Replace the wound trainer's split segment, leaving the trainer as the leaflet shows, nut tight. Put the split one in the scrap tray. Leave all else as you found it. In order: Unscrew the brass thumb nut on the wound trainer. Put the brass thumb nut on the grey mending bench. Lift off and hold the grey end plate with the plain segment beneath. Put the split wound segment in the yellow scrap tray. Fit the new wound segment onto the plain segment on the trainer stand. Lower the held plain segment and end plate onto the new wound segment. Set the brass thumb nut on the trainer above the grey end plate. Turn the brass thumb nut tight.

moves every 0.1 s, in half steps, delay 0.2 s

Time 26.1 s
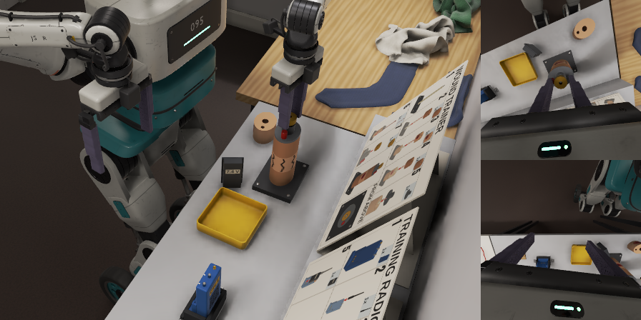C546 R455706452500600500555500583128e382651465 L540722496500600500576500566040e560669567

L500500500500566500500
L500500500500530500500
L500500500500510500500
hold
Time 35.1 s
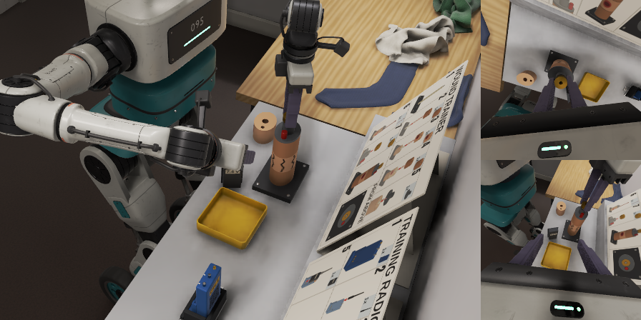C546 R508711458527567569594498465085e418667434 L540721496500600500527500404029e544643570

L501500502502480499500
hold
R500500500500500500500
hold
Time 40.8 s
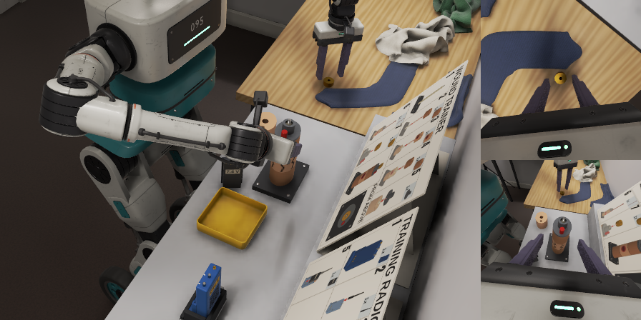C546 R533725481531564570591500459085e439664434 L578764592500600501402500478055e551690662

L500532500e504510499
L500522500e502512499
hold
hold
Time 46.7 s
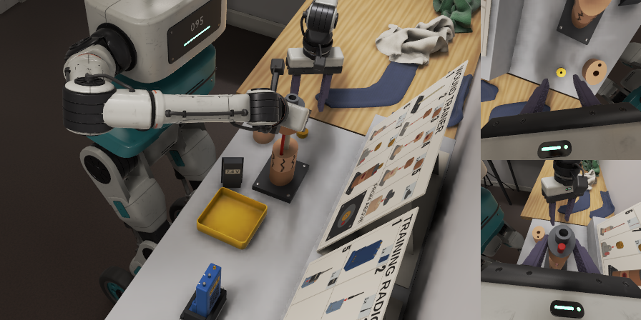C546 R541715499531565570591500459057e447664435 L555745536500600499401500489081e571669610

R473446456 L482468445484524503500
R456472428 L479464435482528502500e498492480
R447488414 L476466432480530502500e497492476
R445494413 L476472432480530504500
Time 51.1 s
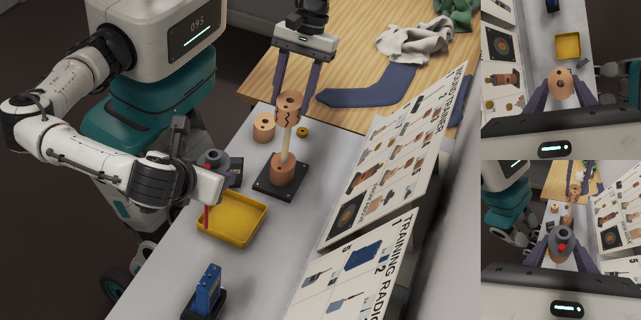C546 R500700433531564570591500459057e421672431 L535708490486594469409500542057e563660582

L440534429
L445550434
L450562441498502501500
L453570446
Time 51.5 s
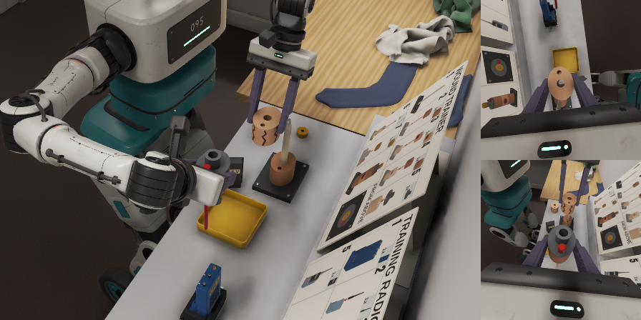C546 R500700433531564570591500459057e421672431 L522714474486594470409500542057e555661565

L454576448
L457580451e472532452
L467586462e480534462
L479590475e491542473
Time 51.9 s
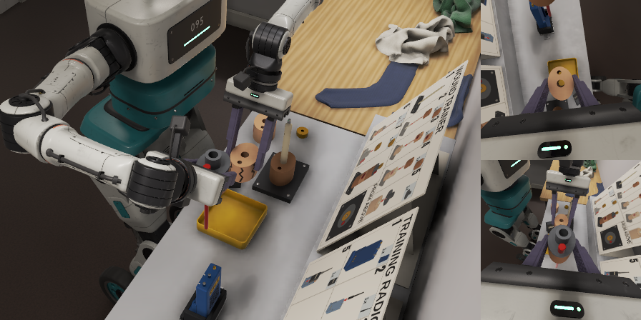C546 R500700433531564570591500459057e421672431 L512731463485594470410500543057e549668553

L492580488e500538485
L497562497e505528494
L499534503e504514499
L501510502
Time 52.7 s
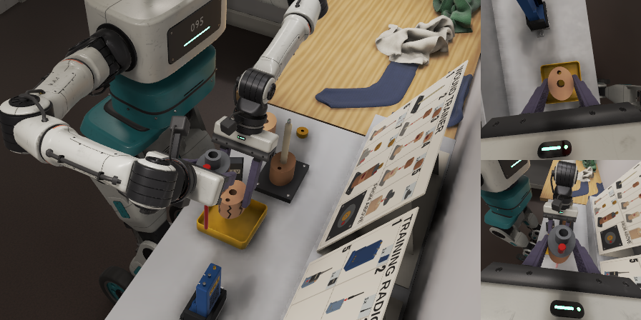C546 R500700433531564570591500459057e421672431 L509749459485594469409500542057e547677549

L503550503
L502542499
L500534500
L500524500500500500513
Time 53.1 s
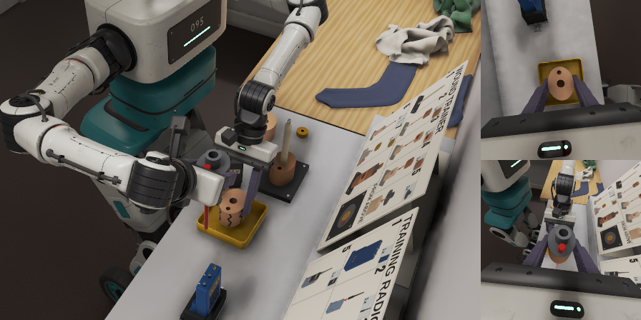C546 R500700433531564570591500459057e421672431 L509759459485594469410500543057e548682548

L501514502
hold
hold
hold
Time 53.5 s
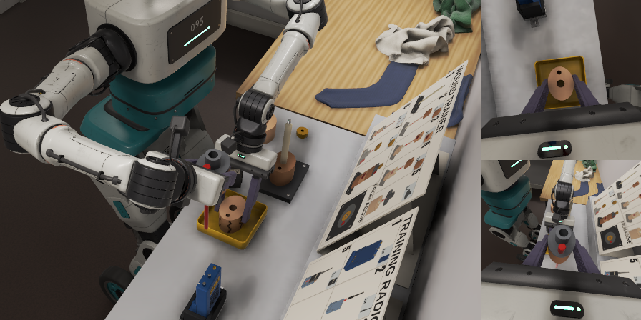C546 R500700433531564570591500459057e421672431 L509763459485594469410500543057e548683548

hold
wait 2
L500470500
L501440502
L500422515
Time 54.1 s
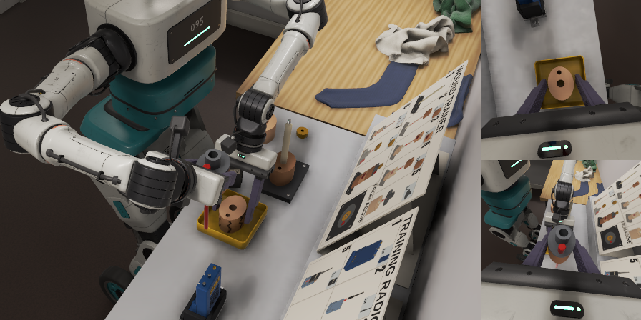C546 R500700433531564570591500459057e421672431 L509760459485594469409500543070e548682548

L500418532
L501432556500498500500
L503452581500496500500
L504466593501496502500
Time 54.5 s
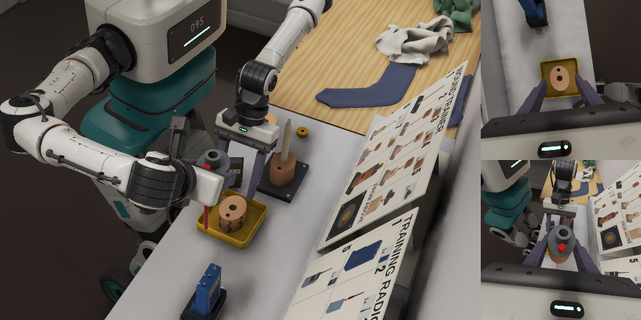C546 R500700433531564570591500459057e421672431 L510744467486594469409500542070e552672555

L503470596501496502500e534460575
L506476597
L510482598502496499520
L516490598
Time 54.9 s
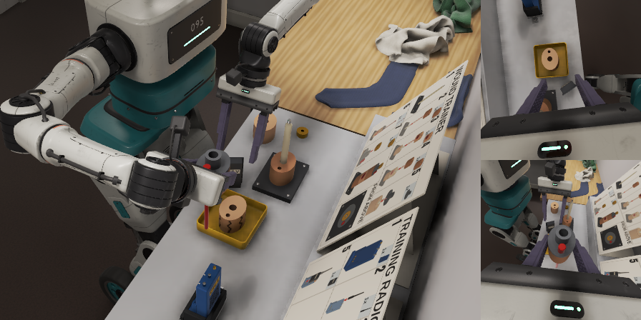C546 R500700433531564570591500459057e421672431 L511737487487594467408500539070e560663572

L521500598503496501500
L527512596503496501500
L532522595504496501500
L537532589504496501500e518518591
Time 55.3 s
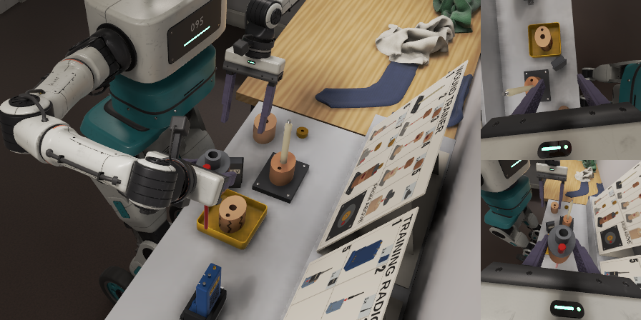C546 R500700433531564570591500459057e421672431 L515736509488593467407501536090e567662592

L541540583503496501500e513524594
L543542581502496499500
L543544576502496499500
L537538564
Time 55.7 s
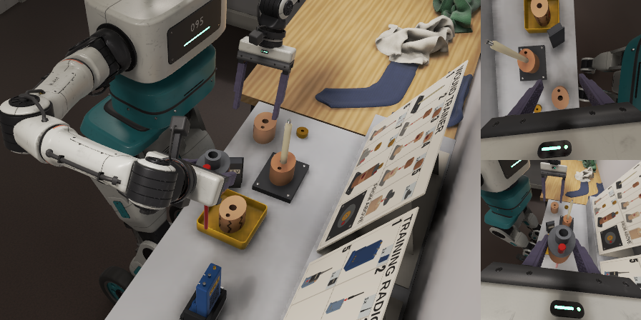C546 R500700433531564570591500459057e421672431 L524744528489594467406500533090e570668614

L526530548502498499500
L513516527
hold
hold
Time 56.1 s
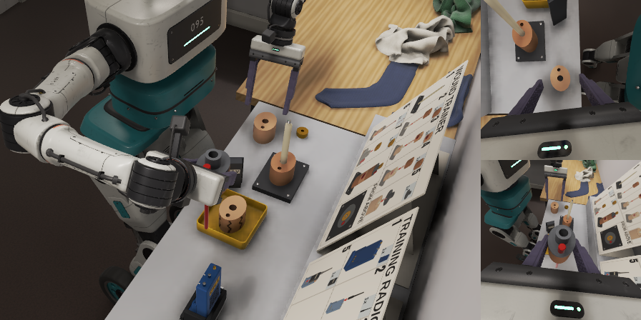C546 R500699433531564570591500459057e421672431 L530750539489594467405500531090e569675628

hold
L500520494500498500500
L498538488500496500500
L498544486
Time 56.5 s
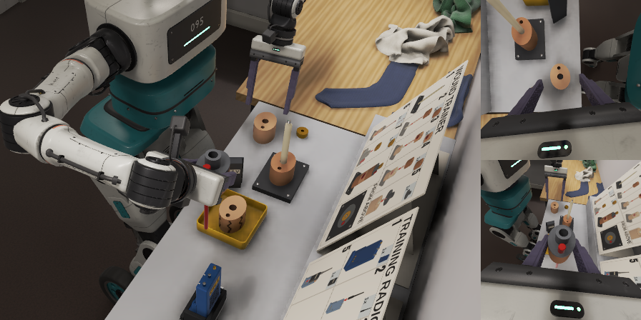C546 R500699433531564570591500459057e421672431 L530752538489594467405500531090e570675627

L498540486e510512474
L496538489e509510476
L497536490e508514479
L498522494e505510488
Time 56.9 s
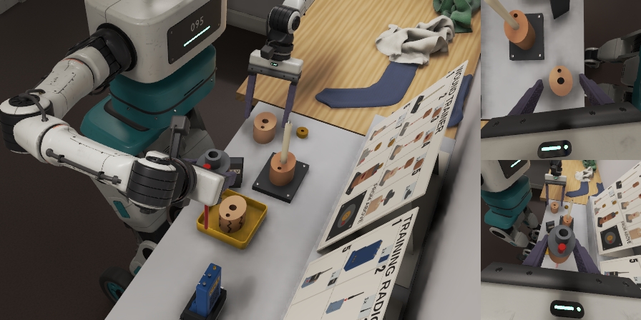C546 R500699433531564570591500459057e421672431 L530761535490594468405500530090e572678620

hold
hold
hold
hold
L500500500500500500460
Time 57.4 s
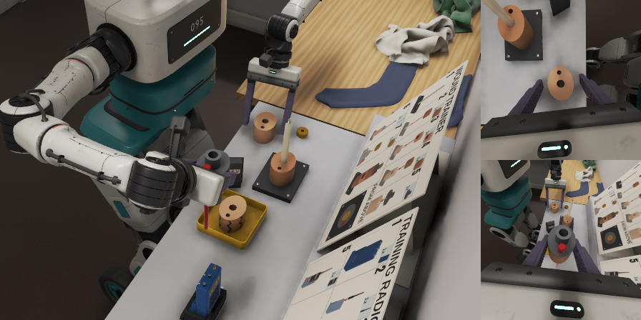C546 R500700433531564570591500459057e421672431 L529764534490594467405500530090e573680619

L500500500500500500460
L500500500500500500460
hold
L500500500500500500460
L500500500500500500460
L500500500500500500490
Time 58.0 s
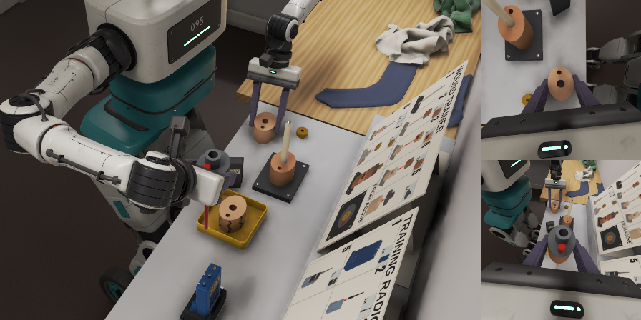C546 R500700433531564570591500459057e421672431 L529764534490594467405500530057e573680619

L500500500500500500490
L500500500500500500490
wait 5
L500470500500502500500
L500438500
L501416496500504500500
L502406487500506500500e485454507
L506404473
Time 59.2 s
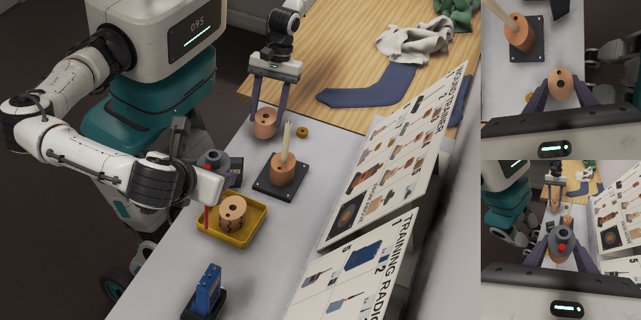C546 R500700433531564570591500459057e421672431 L529755534489594467405500531057e571675621

L508406460500504500500
L508410453500506500500
L509412451
L511412450500504500500e488462462
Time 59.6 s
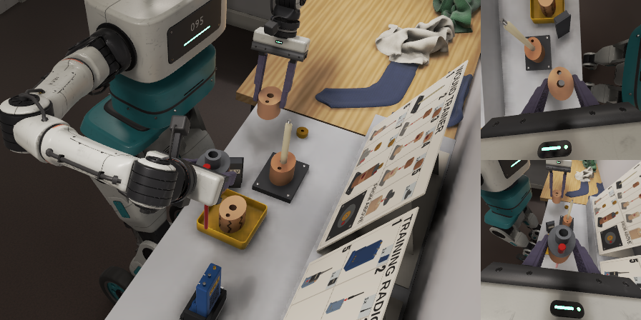C546 R500700433531564570591500459057e421672431 L531734527488594468406500535057e569665617

L513414448498504501500
L516424438498504501500
L519440427500506500500
L521468416
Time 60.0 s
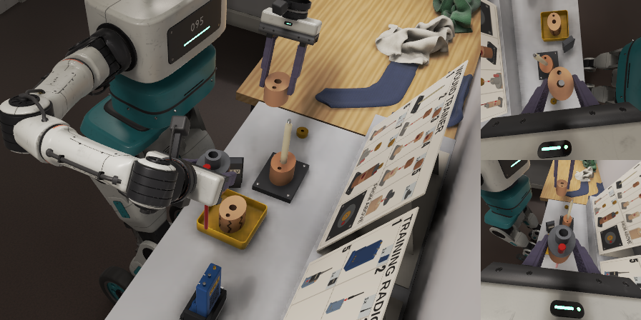C546 R500700433531564570591500459057e421672431 L534715516487594468407499538057e566658606

L525494412497504499500
L521514434
L513524462
L505518484497500499500
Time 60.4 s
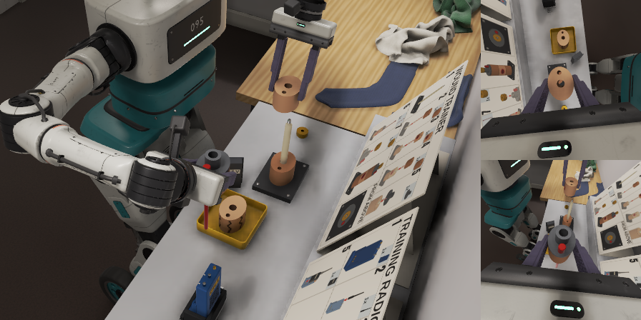C546 R500700433531564570591500459057e421672431 L538709498485594470409499542057e564658590

hold
hold
hold
L501512502
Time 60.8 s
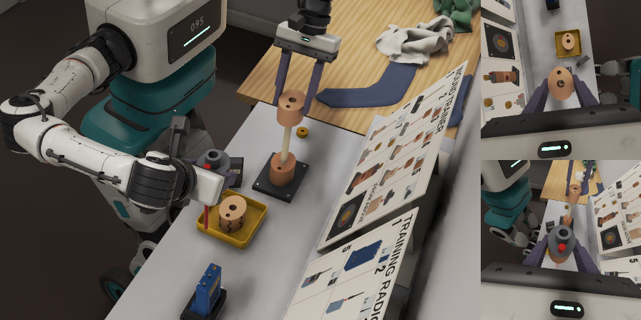C546 R500700433531564570591500459057e421672431 L539712495486594469409500542057e565659588

L500526500
L500534500e504506501
L500536500
L501548502
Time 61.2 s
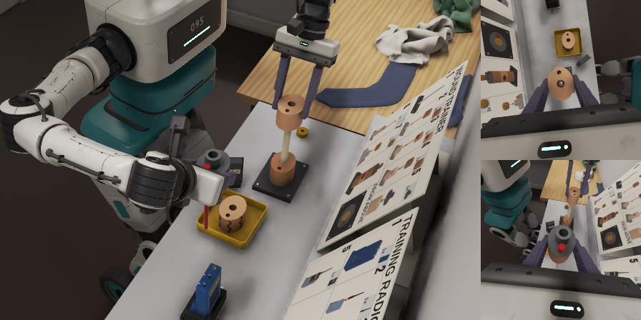C546 R500700433531564570591500459057e421672431 L539717495486594469409500542057e565660589

L501566502
L500578500
L500582500
L500576500
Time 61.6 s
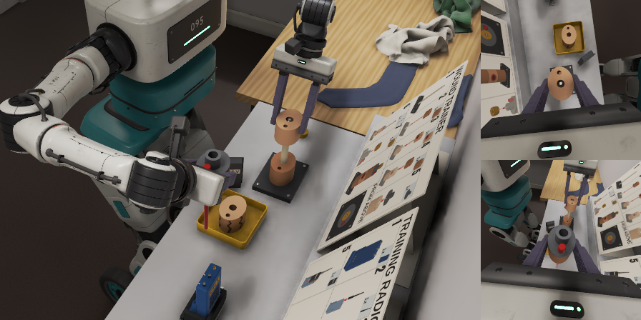C546 R500700433531564570591500459057e421672431 L539731495486594469409500542057e568666588

L500568500
L500552500e503514495
L498536501500498500519e501508496
L498516501
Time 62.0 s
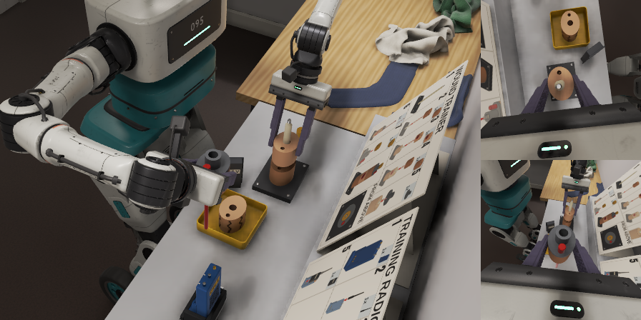C546 R500700433531564570591500459057e421672431 L539747495485594469409500542057e570672587

L501504502
hold
hold
L500500500
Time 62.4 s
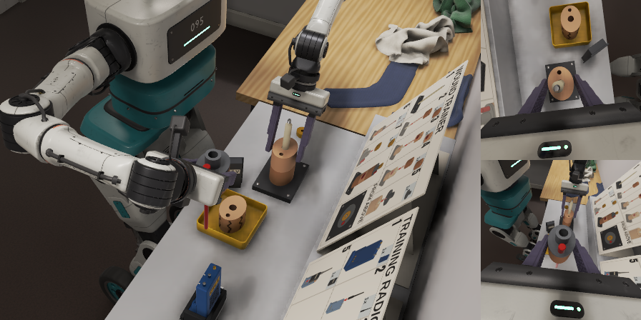C546 R500700433531564570591500459057e421672431 L539749495486594469409500541076e570673587

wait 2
R516502524 L502472506
R533504552 L507444517
R545504574 L519438540
R552506584 L529450564500500500479
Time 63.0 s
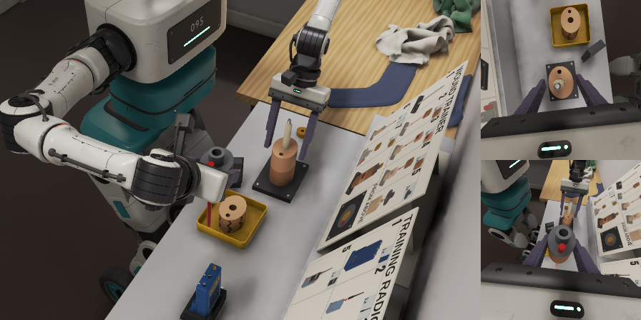C546 R504700439531564570591500459057e421672432 L540743496486594469409500541076e570670589

R553508588 L531470570504490499500
R553506588 L527492565510480499500
R555506585e525492500 L523504558512472498500e494480540
R555508587 L522508556511468496500
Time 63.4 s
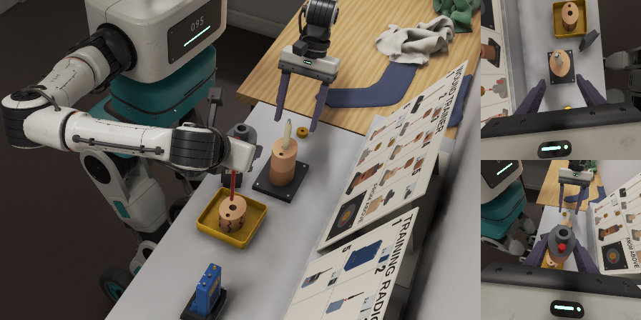C546 R516702458531565570591500459057e423669432 L546736511489595470406499534055e571668604

R555508587 L522510556513468496500
R555506587 L522512556514468498500
R555506587 L520514555513468500500
R555506587 L519516553513468500500
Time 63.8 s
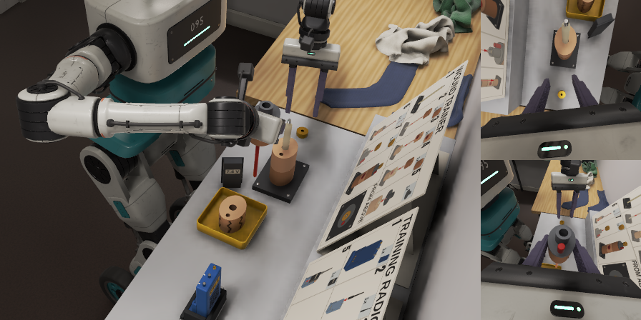C546 R528704478531565570591500459057e432666433 L551738523498597477400500509055e569664611

R551508582 L516520545513468500500
R546512571 L512528536515468501500
R532520547e535502506 L509534527513468502500e499494490
R516526522 L506542519511468503500
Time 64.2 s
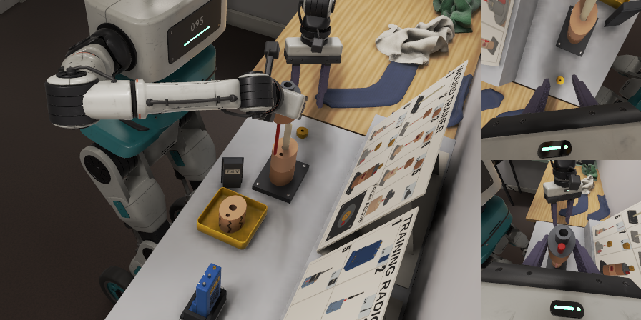C546 R539706496531565570591500459057e444661436 L555742533501599487401499484055e569664615

R504518507 L502548512511468503500
L501552508512468505500
L499544504509474503500
L499534503507480502500
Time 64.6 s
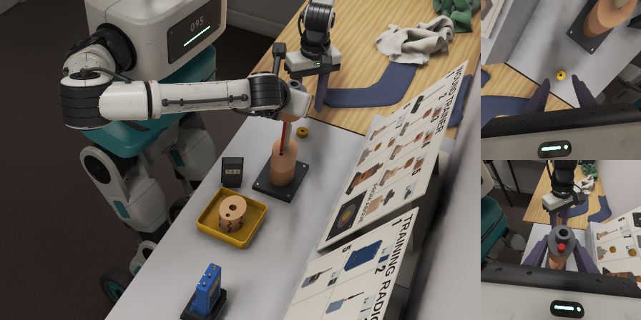C546 R541710499531564570591500459057e446662436 L555753536501600496408499460055e570665610

R500500500 L498518501504488501500
hold
L500500500
hold
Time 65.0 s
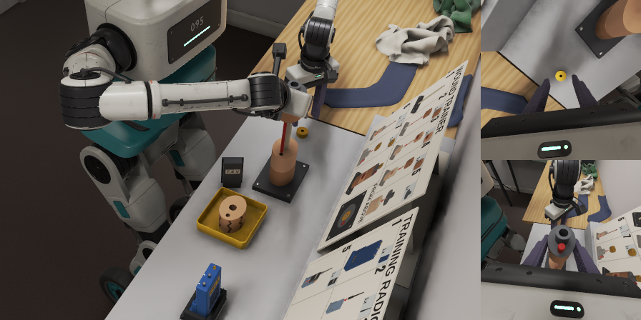C546 R541710499531564570591500459057e446662436 L555758537500600500413500451055e570667606

R500500500 L500504500
R500508500 L500520500
R500518500 L500536500
R500526500 L500538500
R499528498 L500536500
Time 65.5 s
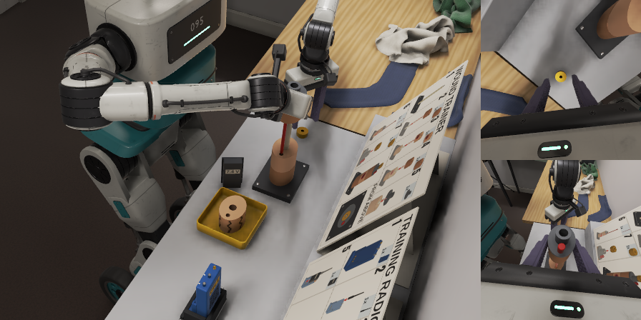C546 R541712499531564570591500459057e446663436 L555762537500600500413500451055e571669605

R499526498 L500534500e503508491
R500526500 L500530500
R500530500 L500516500
R500532500
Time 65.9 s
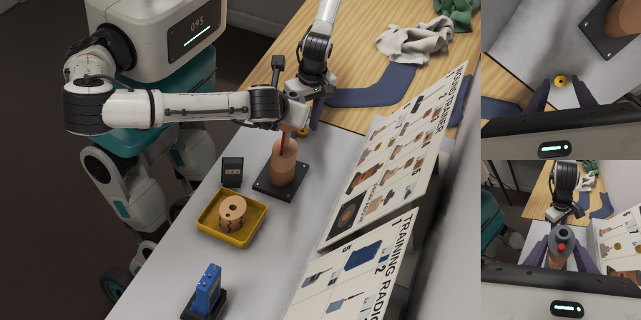C546 R541718499531564570591500459057e447665435 L555769537500600500413500451055e572671603

R500532500
R500530500
R498518501
hold
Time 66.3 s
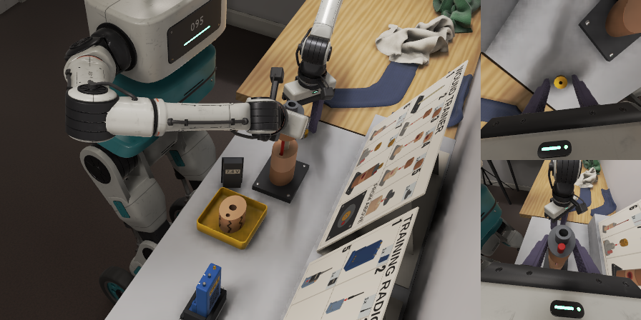C546 R541726499531564570591500459057e448668434 L555770537500600500413500451055e572672603

hold
hold
R500520500
R500540500 L500500500500500500460
R500540500 L500500500500500500460
